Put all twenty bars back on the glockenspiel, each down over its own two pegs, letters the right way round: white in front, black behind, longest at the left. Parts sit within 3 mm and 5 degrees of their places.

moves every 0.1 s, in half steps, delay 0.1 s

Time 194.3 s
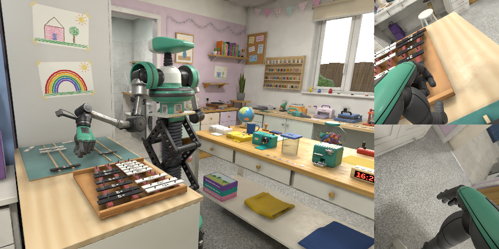C512 R452592749525597495426522563096t515488623i521606624m504606625r487607622l472604602e522575695 L383591494483598487438500579016t517475607i517431608m507457574r490460566l478461560e427570584

L434530552
L451544539
L473542523502498500500
L490530508
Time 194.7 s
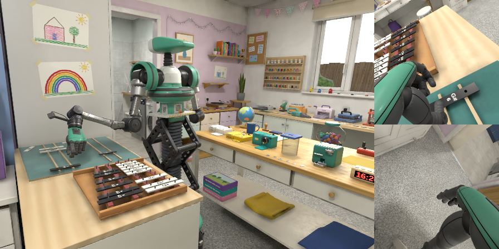C512 R452593749525597495426523563096t515488623i521606624m504606625r487607622l472604602e522575695 L368598507484598487438500579016t517475607i517431608m507457574r490460566l478461560e420572590

L498516502
hold
hold
hold
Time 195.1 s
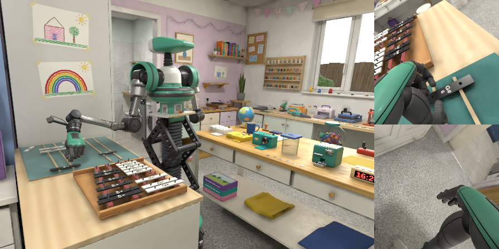C512 R452593749525597495426523563096t515488623i521606624m504606625r487607622l472604602e522575695 L368601507484598488438499578016t517475607i517431608m507457574r490460566l478461560e420572591

L498504491
L495512485500502500500
L492520478
L491526476
L493524484498502500500
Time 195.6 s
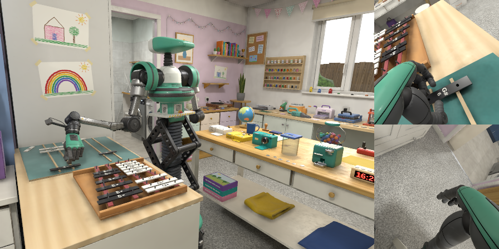C512 R452593749525597495426523563096t515488623i521606624m504606625r487607622l472604602e522575695 L366605504484598488438499579016t517475607i517431608m507457574r490460566l478461560e418571588

L497518495
L500510500
hold
hold
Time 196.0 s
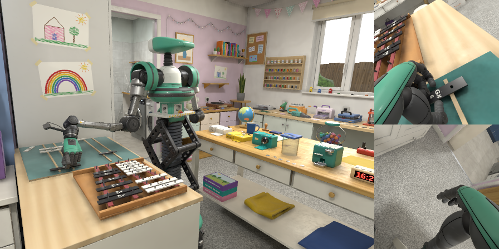C512 R452593749525597495426523563096t515488623i521606624m504606625r487607622l472604602e522575695 L366608502484598487439500579016t517475607i517431608m507457574r490460566l478461560e418571588

Lt500497500i500503500
Lt501495500i501505500
Li501505500
Li500505500
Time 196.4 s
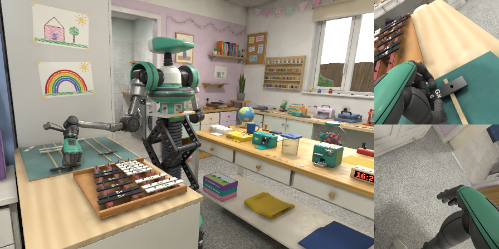C512 R452593749525597495426523563096t515488623i521606624m504606625r487607622l472604602e522575695 L366608502484598487439500579009t518471607i518436608m507457574r490460566l478461560e418571588

Lt500498500i500505500
Li500505500
Lt500501499i501502499
Lt500496497i501504497m500500499r500500498l501500498
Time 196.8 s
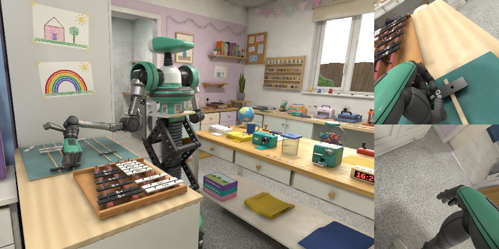C512 R452593749525597495426523563096t515488623i521606624m504606625r487607622l472604602e522575695 L366608502484598487439500579008t518471607i518439609m507457574r490460566l478461560e418571588

Lt501492496i502507496m500500497r500500497
Lt500491496i501508495r500500497l501500497
Lt500491496i501511495m500500497r500500497
Lm500500497r500500497l500500498
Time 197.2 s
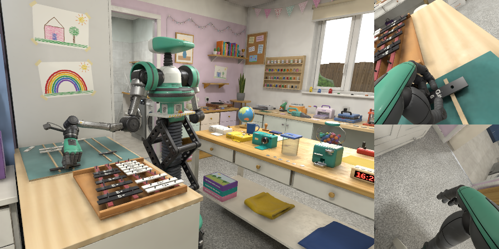C512 R452593749525597495426523563096t515488623i521606624m504606625r487607622l472604602e522575695 L366608502484598487439500579007t518470607i518438608m507457570r490460562l479461557e418571588

Li502511495m500500497r500500497l500500498
Lt501491495m500500497r500500497l500500498
hold
L500498500m500500497r500499498l500499498
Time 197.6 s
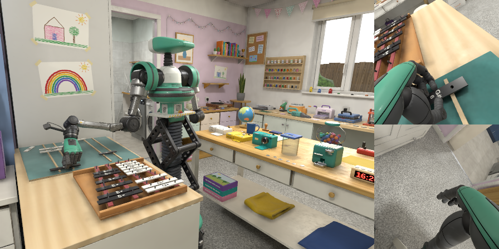C512 R452593749525597495426523563096t515488623i521606624m504606625r487607622l472604602e522575695 L366608502484598487439500579007t518470607i518438608m507457567r490460559l479460554e418571588

L500488500e504498493
L502472498
L511450494m500499498r499499499l500499498
L523432486
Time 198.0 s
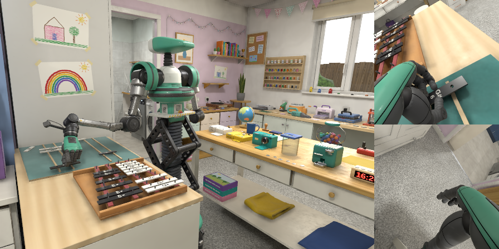C512 R452593749525597495426523563096t515488623i521606624m504606625r487607622l472604602e522575695 L366604502484598487439500579007t519470607i518438608m507457564r490459558l479459553e419571587

L547434471
L568450455m500499499r500499499
L580474445500500502500e539494477
L587490442e543494478
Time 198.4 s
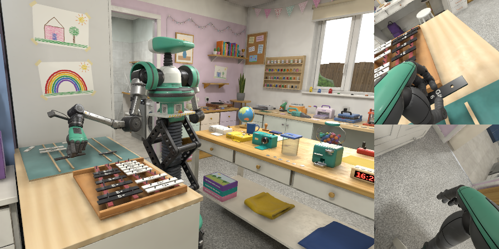C512 R452593749525597495426523563096t515488623i521606624m504606625r487607622l472604602e522575695 L380592493483598487439500579008t519470607i518438608m507455562r490458556l478459551e424569582

L589498442e542494482
L589500442500502500500
L587500442
L587500442
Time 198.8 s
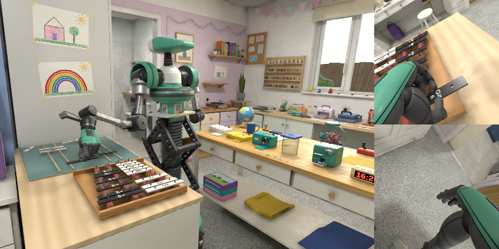C512 R452593749525597495426523563096t515488623i521606624m504606625r487607622l472604602e522575695 L399592480483598488440499580008t519470607i518438608m507455562r490458556l478459551e432567578

L587500442498500502500
L589500442
L589500442
L585500442498500500500
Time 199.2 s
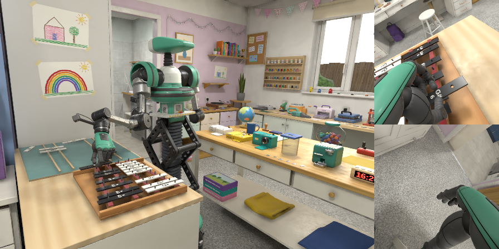C512 R452593749525597495426523563096t515488623i521606624m504606625r487607622l472604602e522575695 L416592469482598488440499580008t519470607i518438608m507455562r490458556l478459551e437565574

L578506446
L568512455498500500500
L547518471
L524518484
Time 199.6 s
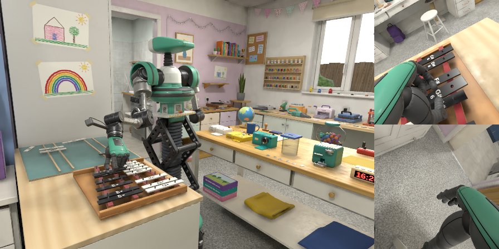C512 R452593749525597495426523563096t515488623i521606624m504606625r487607622l472604602e522575695 L433594458481597487440499580008t519470607i518438609m507455562r490458556l478459551e443559567

L507512493t499491495i502511494r500499499
hold
hold
hold
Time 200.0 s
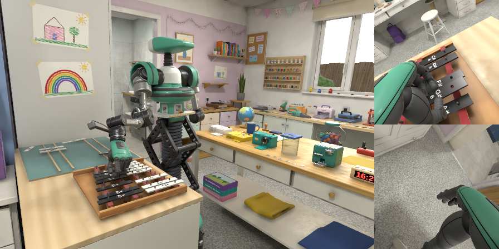C512 R452593749525597495426523563096t515488623i521606624m504606625r487607622l472604602e522575695 L434596457482597487440499580008t518470607i518438608m507455562r490457556l478459551e443558567

L503504496498504500500
L504508493496506499500
L503510495498506500500
L500510498
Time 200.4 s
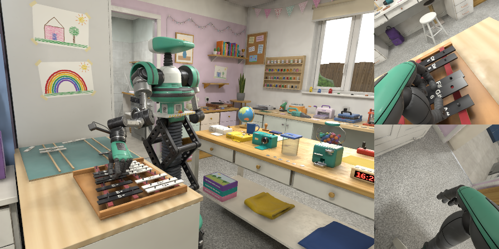C512 R452593749525597495426523563096t515488623i521606624m504606625r487607622l472604602e522575695 L435597456482597486443501582008t518470607i518438608m507455562r490457556l478459551e444558567

L500510500500500500500
L500510500
L500510500
L500510500
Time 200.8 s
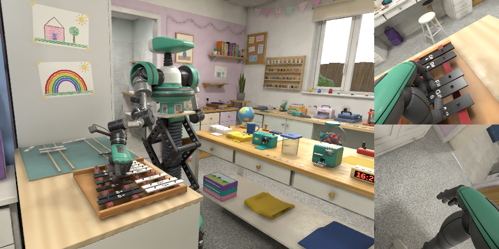C512 R452593749525597495426523563096t515488623i521606624m504606625r487607622l472604602e522575695 L435600456482597486443501582008t518470607i518438608m507455562r490457556l478459551e444558567

L500508500
L500506500t500493497i502509496
L500504500t500498499i501503499
Lt500501500i500499500
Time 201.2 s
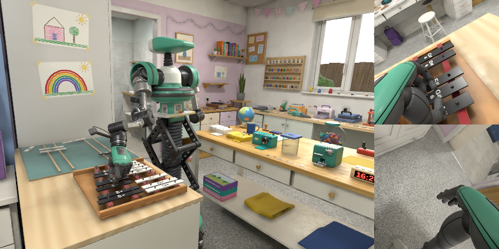C512 R452593749525597495426523563096t515488623i521606624m504606625r487607622l472604602e522575695 L435601456482597486443501582008t518470607i518439609m507455562r490457556l478459551e444558567

Lt500502500i499498500
Lt500503500i499497500
Lt499505500i499494499m500501504r500501502l500501502
Lt499502499m500501506r500502506l500502505
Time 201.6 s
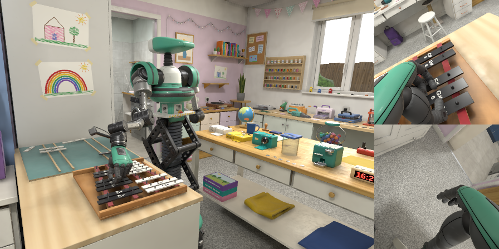C512 R452593749525597495426523563096t515488623i521606624m504606625r487607622l472604602e522575695 L435601456482597486443501582013t518473607i517435608m507455563r490458556l478459551e444558567

Lm500500506r500501505l500501504
Lm499500506r500501503
Lm499500505r500500502l501501503
Li500501500m500501504r500500502
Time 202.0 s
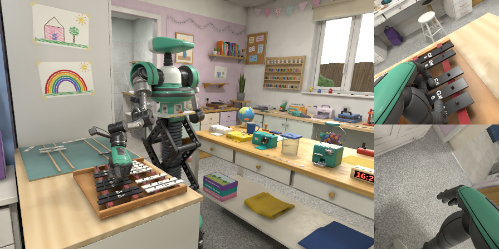C512 R452593749525597495426523563096t515488623i521606624m504606625r487607622l472604602e522575695 L435601456482597486443501582015t517474606i517432608m506456572r490459562l478460556e444558567

Lr500500502l501501503
Lr500500502
L500498500t500501500i500499500m500500501r500500502
L500486502r500500502l500499501
L495474503t500501500
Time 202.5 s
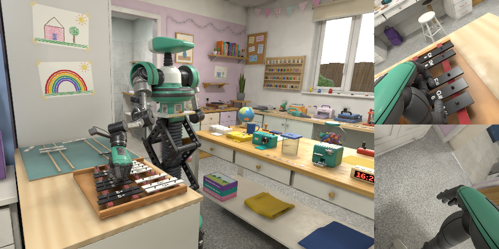C512 R452593749525597495426523563096t515488623i521606624m504606625r487607622l472604602e522575695 L435600456482597486443501582015t517475606i517432608m506457574r490459565l479461559e444558567

L475460511i500499500r500501501
L451454521
L427464530
L409482537502498498500
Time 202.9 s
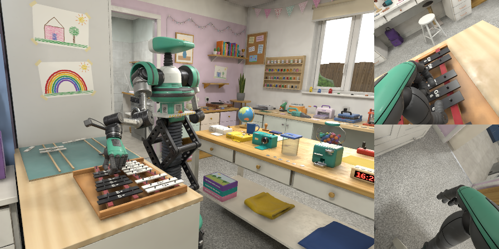C512 R452593749525597495426523563096t515488623i521606624m504606625r487607622l472604602e522575695 L425592460482597486443501582016t517475606i517431608m506457574r490460566l479461559e441560569

L400492539e465512509
L398498539
L400500539
L400500539
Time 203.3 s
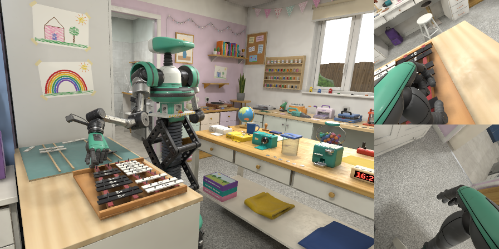C512 R452593749525597495426523563096t515488623i521606624m504606625r487607622l472604602e522575695 L403591468482597486442501581016t517475606i517431608m506457574r490460566l479461559e433563571

L400500541502498500500
L402498542
L405498546
L406500551
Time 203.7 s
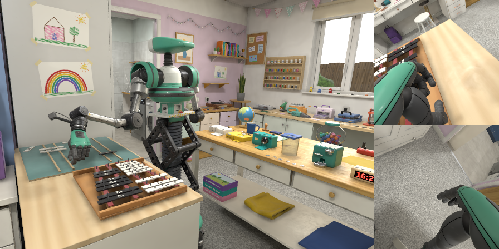C512 R452593749525597495426523563096t515488623i521606624m504606625r487607622l472604602e522575695 L382591478483598487441501581016t517475606i517431608m506457574r490460566l479461559e423564573

L409500557500498500500
L414498562e462502515
L419500567502498500500e468504518
L422500572e465504522
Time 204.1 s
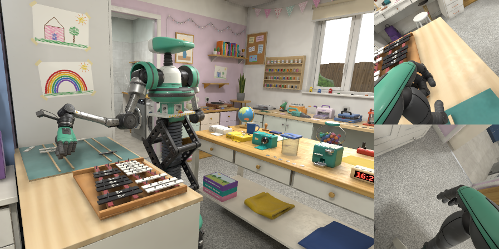C512 R452593749525597495426523563096t515488623i521606624m504606625r487607622l472604602e522575695 L363591491483598486440501580016t517475606i517431608m506457574r490460566l479461559e414565577

L427500577e466506528
L433498582502500500500e469506531
L440500588e473506531
L445500591502498498500e475508534
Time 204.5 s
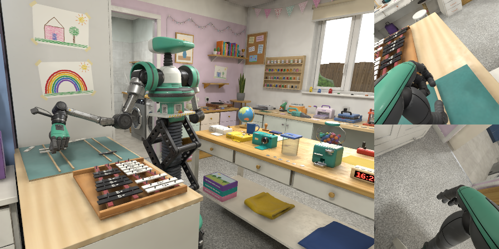C512 R452593749525597495426523563096t515488623i521606624m504606625r487607622l472604602e522575695 L348591509483598486440501580016t517475606i517431608m506457574r490460566l479461559e408566584

L449500594e476508536
L454502595
L456502597
L458502598502498500500
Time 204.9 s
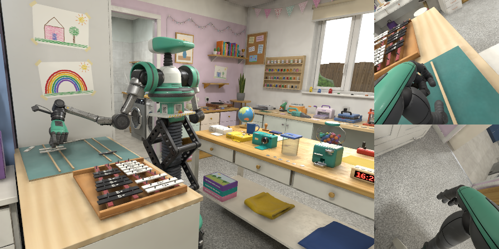C512 R452593749525597495426523563096t515488623i521606624m504606625r487607622l472604602e522575695 L337591529483598486439501579016t517475606i517431608m506457574r490460566l479461559e403568592

L458502598e469502565
L458502596502498498500e460498588
L458506598e457492602
L461514594e464486599
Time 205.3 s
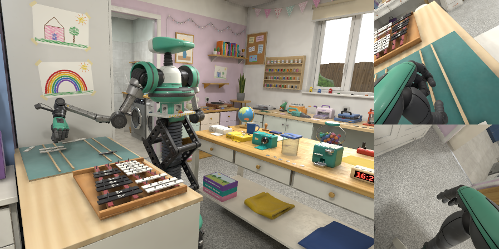C512 R452593749525597495426523563096t515488623i521606624m504606625r487607622l472604602e522575695 L328592551484598487438500578016t517475606i517431608m506457574r490460566l479461559e396568610

L465530581e480488571
L473544562500498500500
L485544534
L493532513
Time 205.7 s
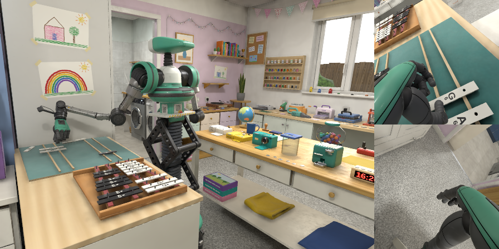C512 R452593749525597495426523563096t515488623i521606624m504606625r487607622l472604602e522575695 L323598564484598487438500578016t517475606i517431608m506457574r490460566l479461559e393566620

L500516502
hold
hold
L500500500
hold
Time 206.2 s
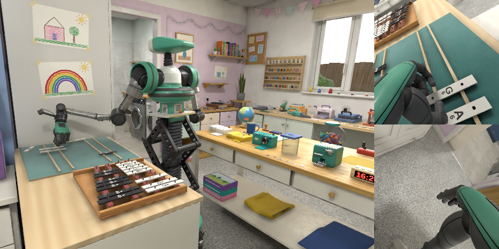C512 R452593749525597495426523563096t515488623i521606624m504606625r487607622l472604602e522575695 L322602565484598487438500578016t517475606i517431608m506457574r490460566l479461559e393566620

L495504493
L492508488500502500500
L489516482
L488524479500504500500
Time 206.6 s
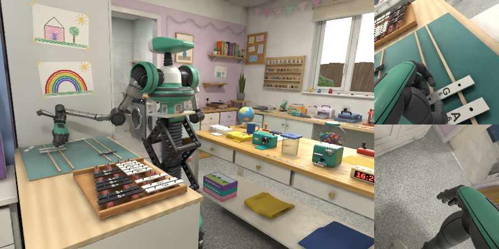C512 R452593749525597495426523563096t515488623i521606624m504606625r487607622l472604602e522575695 L321604563484598487438500579016t517475606i517431608m506457574r490460566l479461559e392565619

L491524486
L497518493
L500508498
L500502500
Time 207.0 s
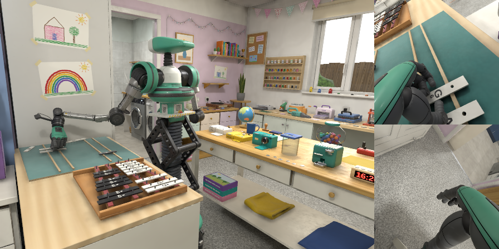C512 R452593749525597495426523563096t515488623i521606624m504606625r487607622l472604602e522575695 L320608560484598487439500580016t517475606i517431608m506457574r490460566l479461559e392565617

hold
Lt500495500i500505500
hold
Li500505500
Li500505500
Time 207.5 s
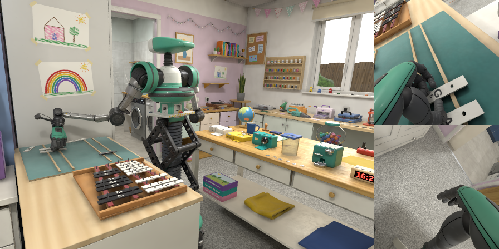C512 R452593749525597495426523563096t515488623i521606624m504606625r487607622l472604602e522575695 L320608560484598487439500580010t517471606i517435608m506457574r490460566l479461559e392565617

Lt500499500i500505500
Lt501498500i501505500
Lt500500499i500502499
Lt500496498i501505497m500500498r500499498l500500498
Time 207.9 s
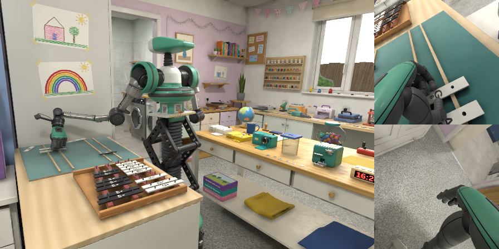C512 R452593749525597495426523563096t515488623i521606624m504606625r487607622l472604602e522575695 L320608561484598487439500580008t517471606i518439608m506457574r490460566l479461559e392565617

Lt501492496i502508495m500500497r500500497
Lt501491496m500500497r500500497l501500497
Lt501490496i502511495m500500497r500500497
Lm500500497r500500497l501499498
Lm500500497r500500497l500500498
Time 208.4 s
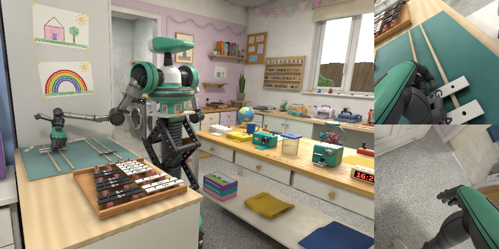C512 R452593749525597495426523563096t515488623i521606624m504606625r487607622l472604602e522575695 L320608561484598487439500580007t518470607i519438609m506457570r490460562l479460556e392565617

Lm500500497r500500497l500500498
hold
L500494500m500500497r500499497l500499498
L500482500
